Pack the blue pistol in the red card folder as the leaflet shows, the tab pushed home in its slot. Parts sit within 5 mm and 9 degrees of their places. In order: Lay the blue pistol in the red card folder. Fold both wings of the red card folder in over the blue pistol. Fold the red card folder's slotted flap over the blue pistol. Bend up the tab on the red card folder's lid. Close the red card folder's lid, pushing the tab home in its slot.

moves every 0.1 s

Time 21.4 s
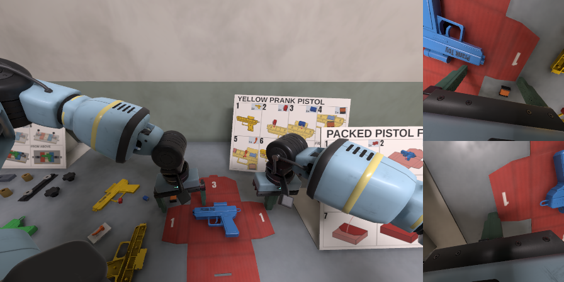C532 R548608326501600501400501496000e588548261 L482606326506600500402506483110e410518320

R496502499 L504501500
R496501500 L505501500
R495501500 L504501500
L504500500
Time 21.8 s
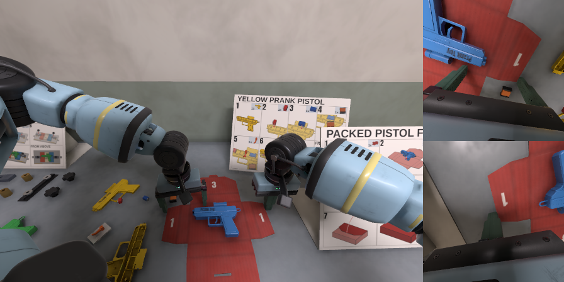C532 R548607326501600500400501496000e587548261 L483607326505600500402505483110e411517320

R495500500 L504499501
R495499500 L504498501
R495497500 L504496501
R495494500 L504493500
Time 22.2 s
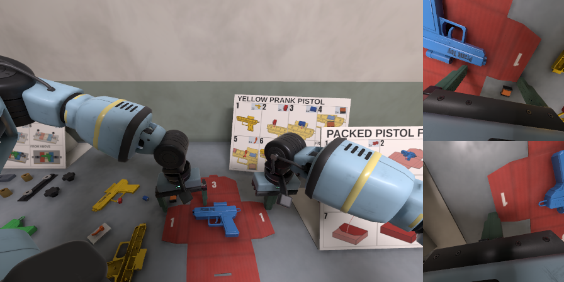C532 R548607326501600500400501496000e587547261 L483606326505600500401505484110e411517320

R494492500 L505492500
R493492499 L505492500
R492492499 L506492501
R492493500 L507492501
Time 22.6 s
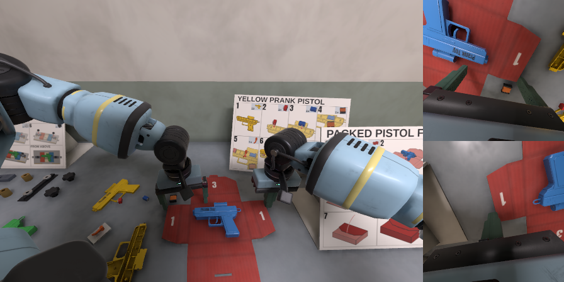C532 R547603326502600500400502496000e587546261 L484603326505600500401505484110e411516319

R491494500 L508492501
R490494500 L509493501
R490495500 L508494501
R492496500 L506496501
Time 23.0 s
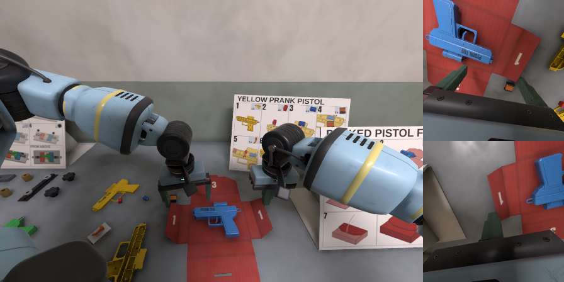C532 R545601326501600500400501496000e585544262 L487600326506600500402506483110e412514319

R497501500 L501500501
R502505500 L497504500
R505508500 L494506500
R505507501 L493506500
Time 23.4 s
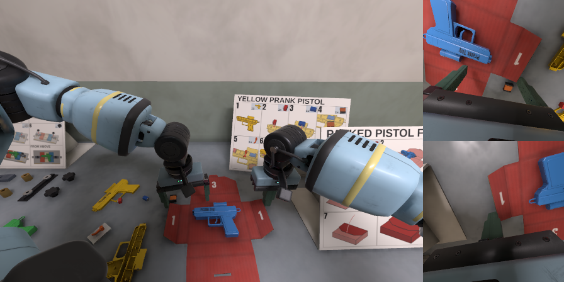C532 R546602326501600500400501496000e586545261 L485601326506600500402506483110e411515319

R507506501 L492505499
R509505498 L491505499
R509505485 L493505502
R506505472 L495505504
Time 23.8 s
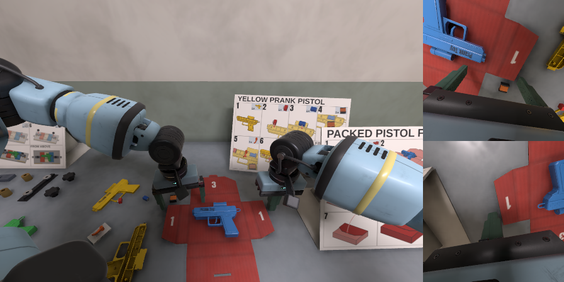C532 R549605322500600500400500496000e590546259 L482603327507600500402507483110e408516318

R504505468e525497485 L498504504
R502504472 L499504504
R501502483
R500500493
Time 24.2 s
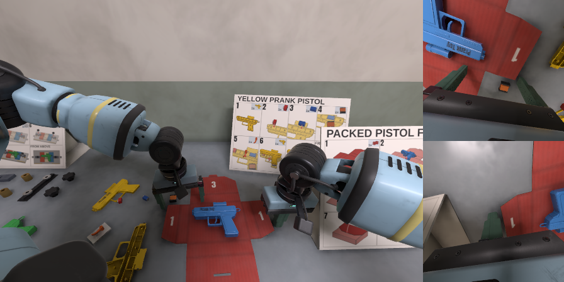C532 R550606312500600501400500496000e599545254 L481605328507600500402507483110e408517318

R500500498 L500500501
R500500499
hold
hold
hold
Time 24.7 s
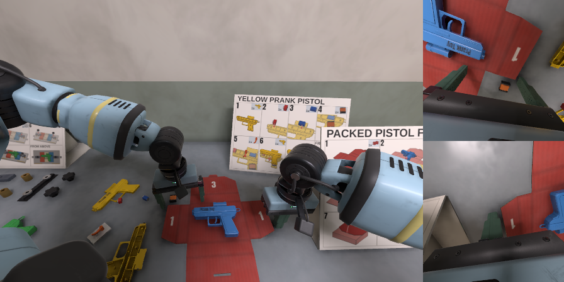C532 R550606312500600500400500496000e599545253 L481605328507600500402507483110e408517318

R496501500 L505501500
R492500500 L509501501
R492495500 L510496501500501500500
R493489500 L508489500500502500500
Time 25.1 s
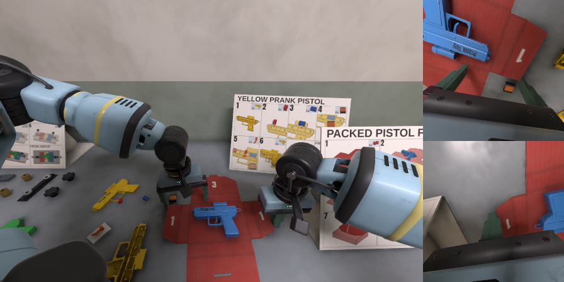C532 R547604312500600500400500496000e598545254 L484604328507600500401506484110e411516319

R492487499 L508487499500502500500
R491489499 L508489499500502500500
R491492500 L510491499500503499500e505499501
R490493500 L510493499500504499500
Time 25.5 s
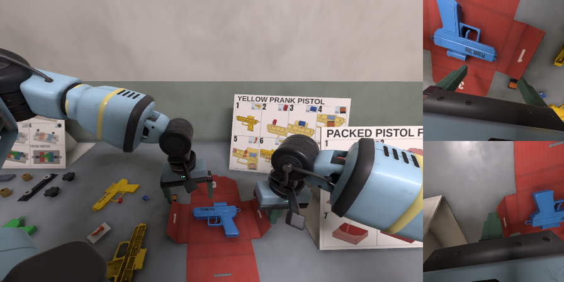C532 R544600312500600500400500496000e596542256 L488599328507600500401507488110e413514319

R490495500 L510496498500505500500
R490498500500499501500 L510498498501505500500
R491501500500500503500 L509501499
R493504501500500506500 L507503501
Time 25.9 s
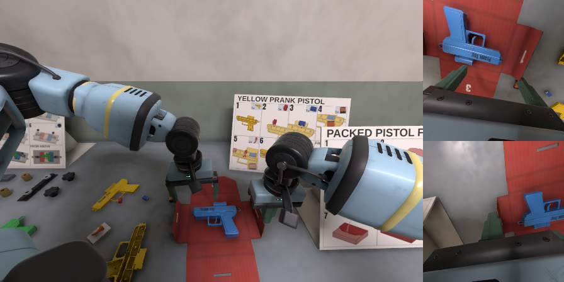C532 R540599311497600500400497495000e594542257 L492598327507600500400507494110e417513320

R494505502499500509500 L505502501500500496500
R495504502499500511500 L505499501500500492500
R493500501499500514500 L505495500501500489500
R492496501500500517500 L506491500501500489500
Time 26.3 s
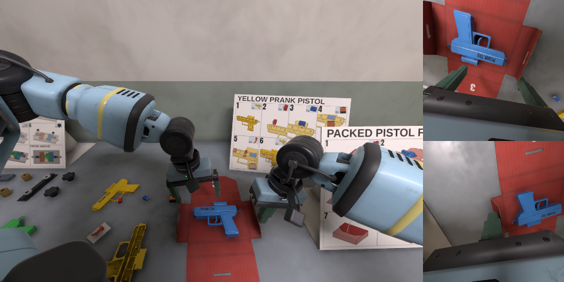C532 R537600312480598499402479495000e597547255 L494597327518598501402518494110e413515320

R492494501500500516500 L508491500500500493500
R491494500499500512500 L509492501
R490495500499500510500 L510495501
R489497499500500510500 L510496501
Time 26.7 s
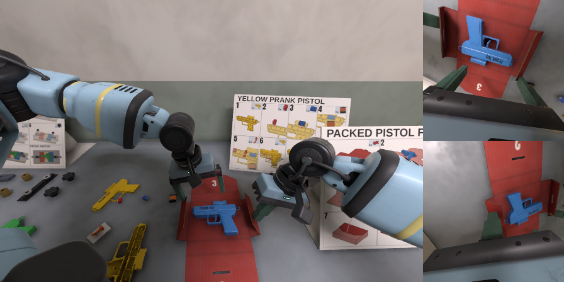C532 R533598312462593498408462496000e600552253 L498594328522598501403522494110e412515319

R489498499500500510500 L511498500
R489499499500500510500 L511499500
R490501500499500509500 L510500501
R491501500499500508500 L508500501
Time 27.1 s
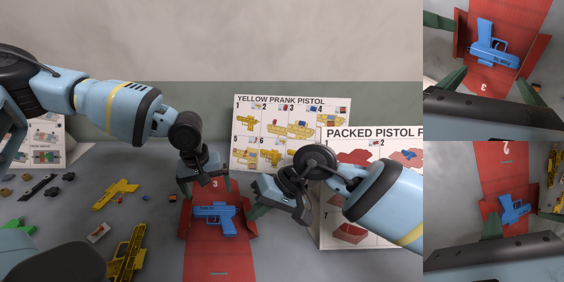C532 R529597312450586497414450496000e601557251 L502593328522598501403522494110e417513320

R494501500 L505501500
R497501500500500502500
L501500500
hold
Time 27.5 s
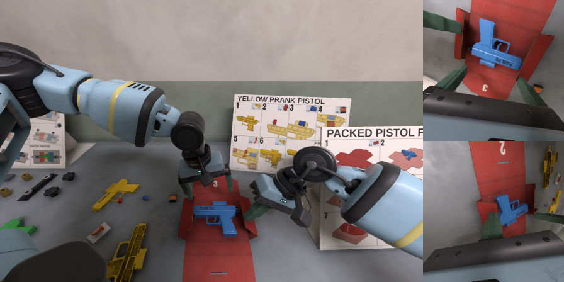C532 R527598312447585497415447496000e601558251 L503594328522598501403522494110e418513321

hold
hold
R498500500500503501500 L503501499500503498500
R495501500500505502500 L505501497500505498500
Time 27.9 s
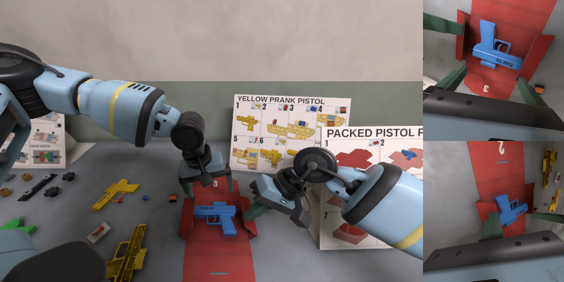C532 R527598312446584499416446498000e601559251 L504594328523597500403523497110e418513321

R494501500500504502500 L506502498500504499500
R495501500 L506502499
R496502500 L504502500
hold
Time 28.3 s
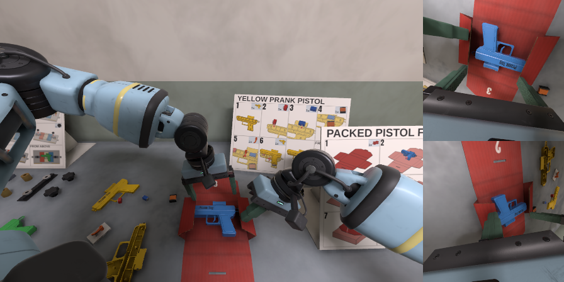C532 R525598312445584500416445500000e601559251 L506594327524597500403524499110e420514321

hold
hold
hold
R504498500500502499500 L495497500500501499500
R509495500500503497500 L489493499
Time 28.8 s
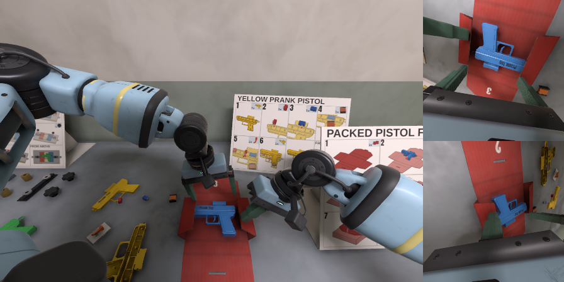C532 R525598312445584500416445500000e602559251 L506594327524597500403524500110e419514321

R513494499500502494500 L485493499
R516496499500501492500e504484499 L483495500
R518499500500500490500 L482499500500500499500
R519501500499500489500 L482501500
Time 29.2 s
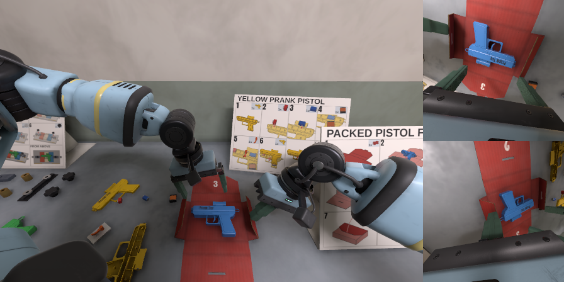C532 R532596311455590502411455503000e603553250 L498592327525597500403525500110e411515319

R517504499499500489500 L483504501500500498500e476512495
R516507499500500490500 L484506502500500498500
R512507499500500493500 L488507504
R508507499 L492506505
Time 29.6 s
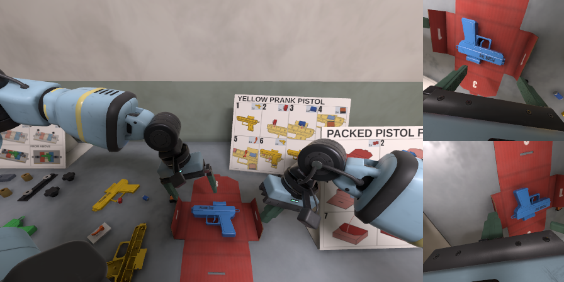C532 R539598311468595501405468503000e604550250 L491593328527596500404527500110e403519317

R505505500500500499500 L497505504
L500504503500500499500
L501504503
hold
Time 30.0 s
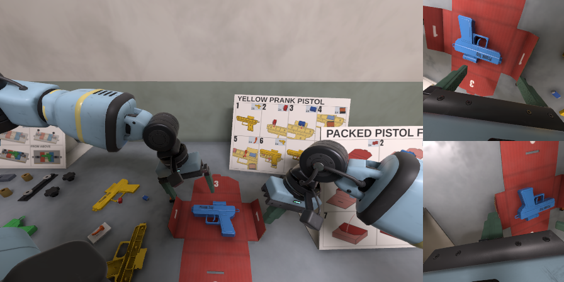C532 R540599311469595502405469503000e604550250 L490594329526597499403526500110e402520317

hold
hold
hold
R499500500500501500500 L501500500501502498500
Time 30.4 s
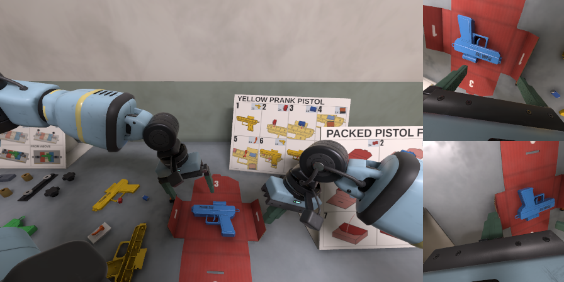C532 R540599311469595502405469503000e604550250 L490594329526597499403526500110e402520317

R500498500 L500498499501503498500
R500496500 L501496498
R499495500 L501494499500501499500
R499494500 L501494500
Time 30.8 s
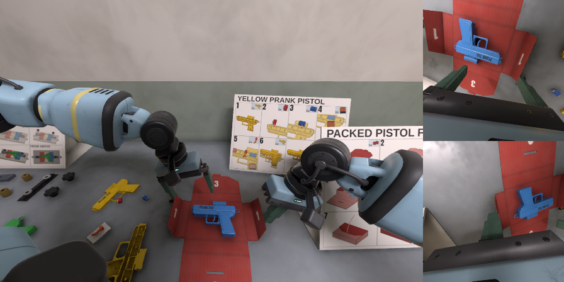C532 R540597311469595502405469504000e604549250 L490592328527596499404527503110e401520316

R499494500 L501494500
R500494500 L500494500
R502494500 L498494500
R503496500
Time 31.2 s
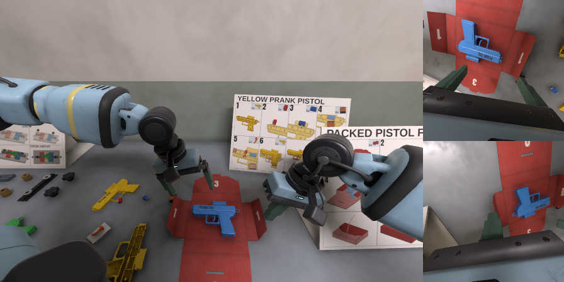C532 R541595311469595502405469504000e604548249 L489590328527596499404527503110e400519315

L499499500
R500500500
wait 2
R502502499500500497500 L496499501500500495500
R504505498499500495500 L494500503500500490500
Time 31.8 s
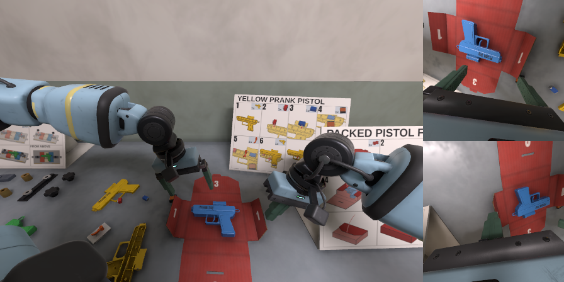C532 R541595311471596502405471504000e604548249 L489590328530596499405530503110e398520314

R501509498499500496500 L496506504500500489500
R499512499 L501512503500500491500
R498513500 L506514502499500495500
R497511500500500502500 L508513501
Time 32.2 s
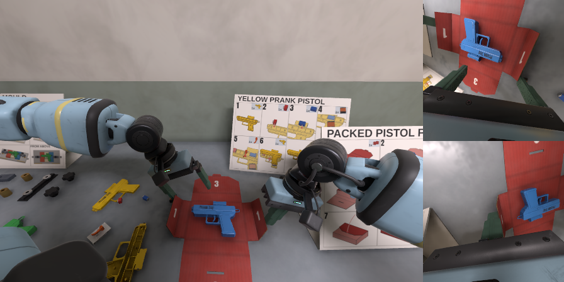C532 R541599310474597501404474504000e604549250 L489594329542591498409542503110e392526313

R493506500501500503500 L508507500
R491500501501500503500 L508500499501500502500
R489496501500500503500 L508497500501500504500
R490495500500500504500 L508497500500500506500
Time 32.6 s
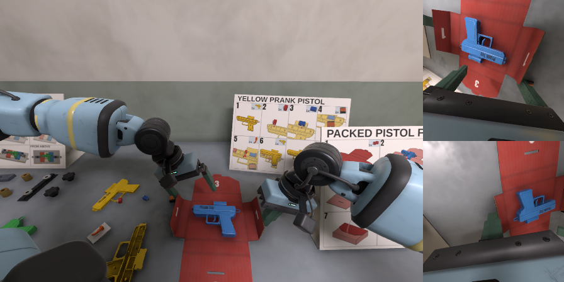C532 R538600310470595502405470504000e603551251 L492595329539592499408539503110e397524315

R488496500500500507500 L510498500500500507500
R487497501500500509500 L512499500500500507500
R486498501501500510500 L513500500500500507500
R485500501501500511500 L513501500501500507500
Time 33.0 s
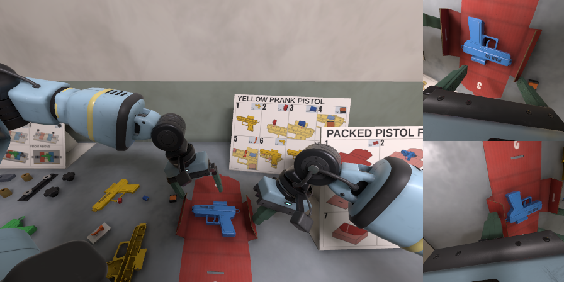C532 R532599311459591502409459504000e603554250 L497594329529596499404529503110e408518319

R487501501500500511500 L512503499501500506500
R489502500500500510500 L511503499500500504500
R490500500501501508500 L509503500
R492500500501500505500 L508501500
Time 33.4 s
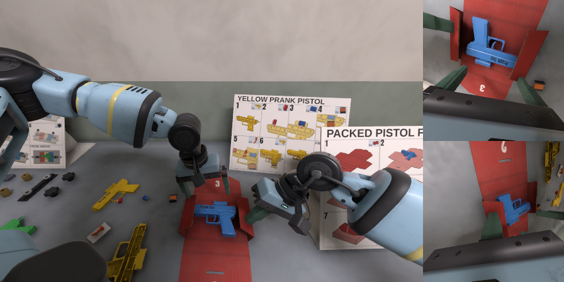C532 R528599311446584503416446504000e604559249 L501595329522597499403522503110e417515321

R495500500500500503500 L505501500500500500500e504504503
R497501500 Le502503502
hold
L501500500
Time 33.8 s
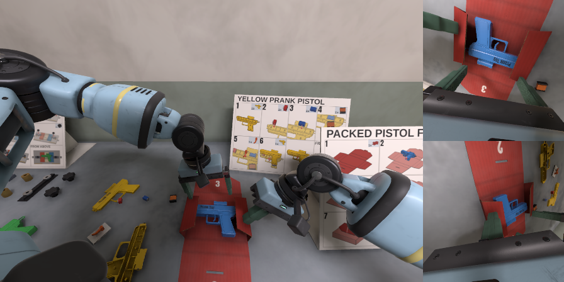C532 R526599311444583503417444504000e603560249 L503596329522598499403522503110e418516322

hold
hold
hold
R498501500500501500500 L504501499500501500500
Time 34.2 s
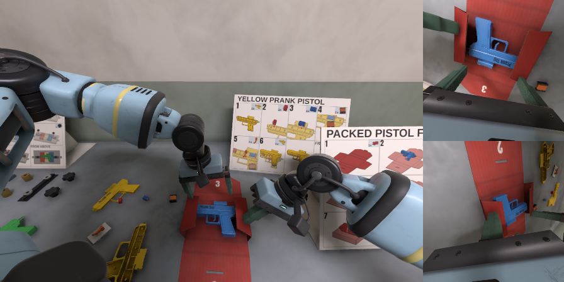C532 R526599311444583503417444504000e603561249 L503596329522598499403522503110e418515322

R497501500500503500500 L507501498500503500500
R496501500 L509503499500502502500
R496502500 L508505500500500506500
R496502500500500501500 L506507500501500511500e527499505
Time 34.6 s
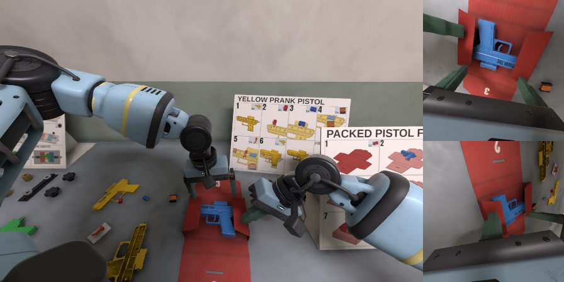C532 R525599311444583505417444506000e603561249 L506597328518598499402518506110e424514323

R498502500 L503508500501500513500e527505506
R499502500e501499500 L501508500501500511500e522508506
Re500497500 L500509501501500508500e516507504
L500509501501500504500e509508504
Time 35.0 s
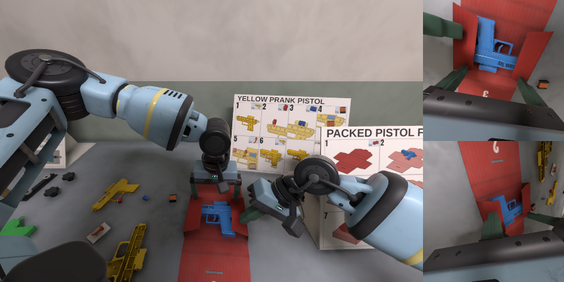C532 R524599311443582505418443506000e603560249 L507599328502600500400502506110e434516325

L500509501500500501500e502511504
L500508501e499509503
hold
R500501501500500501500
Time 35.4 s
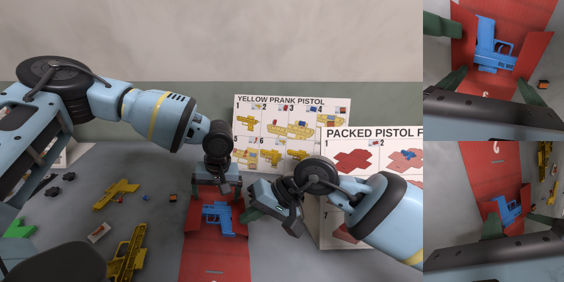C532 R524599311443582505418443506000e603560249 L507601328500600500400500506110e435519326

hold
hold
R499497494501500498500 L500508500500500500497
R497494485502499495500 Le499509503
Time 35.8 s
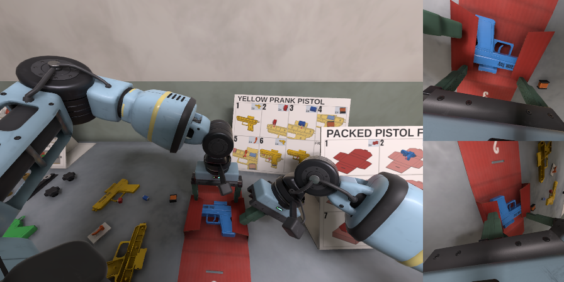C532 R524599310444582505418443506000e604560249 L507601328500600500400500506108e435518326

R494492475503497492500
R492493468503495489500
R492498464502493487500
R492503464500492485500
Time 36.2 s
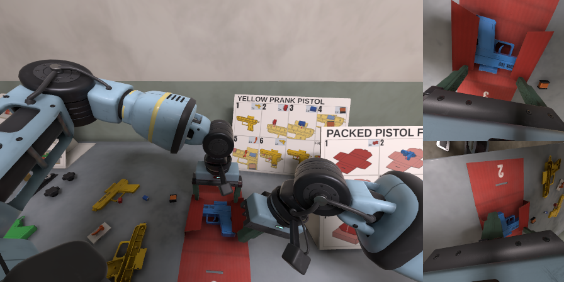C532 R521596297456590506410456498000e606553248 L507601328500600500400500506107e434520327

R491505464500491484500e488479511
R490505464500491484500e486478512
R491505465500491484500
R491505465500491484500
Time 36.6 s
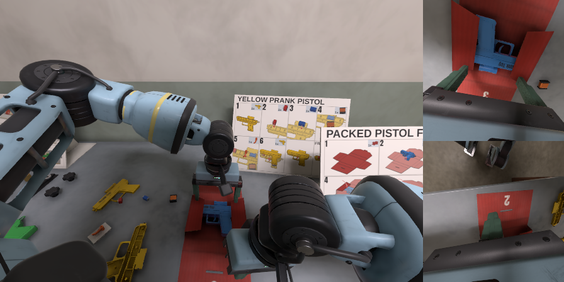C532 R517598281478598502403479485000e600545253 L507601329500600500400500506107e434520327

R491505465500491484500
R492506467499492486500
R495512477499494490500
R497519488499496494500
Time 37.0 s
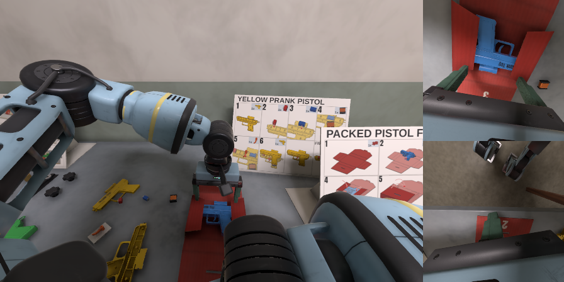C532 R513601268498600500403498474000e590540259 L508601329500600500400500506107e434520327

R499518495
R500513499
R500509501
R500507501
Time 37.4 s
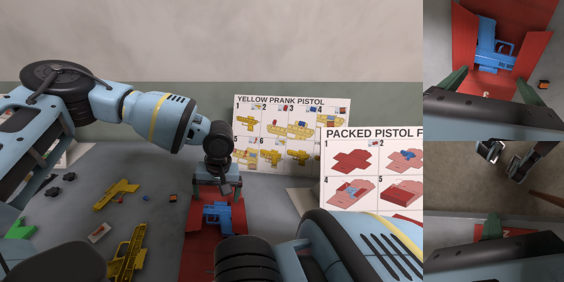C532 R513608267500600500404500473000e589544260 L507601328500600500400500506107e434520327

hold
R500504501
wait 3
R501503505
R502501509
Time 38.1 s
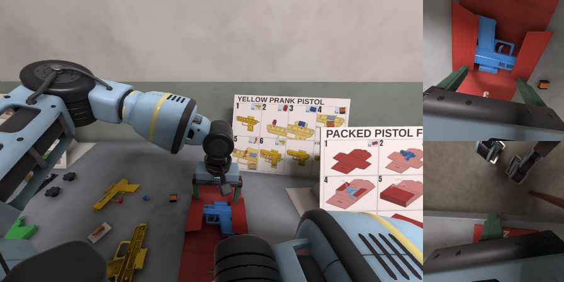C532 R513608267500600500404500473000e589544261 L507601329500600501400500506107e434520327

R502501510
R501502506
R500502505
R500502506
